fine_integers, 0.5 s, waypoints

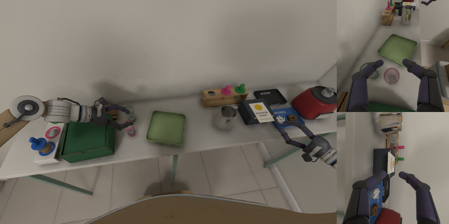R 332 -555 964, 91 37 -21, 23 0 97, 28, tips 0 -23 146, 0 22 147. L 449 107 1009, 20 -78 -59, -97 -24 0, 44, tips 0 30 146, 0 -30 147. Base. Head -8 54. Camera 86 -14 1521, 58 -8 -81, -14 -99 0
33224,-55480,96433,12124,16361,14028,2764,0,-2271,14623,0,2152,14688,44872,10671,100924,18843,-14696,9581,4353,0,3040,14604,0,-2973,14670,0,0,0,-1377,9421

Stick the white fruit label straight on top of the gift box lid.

34707,-54394,95351,12085,16419,14099,1684,0,-1771,14623,0,1553,14688,44902,10559,100902,18841,-14701,9574,4303,0,3008,14535,0,-2968,14692,-11,21,-3,-1373,9421
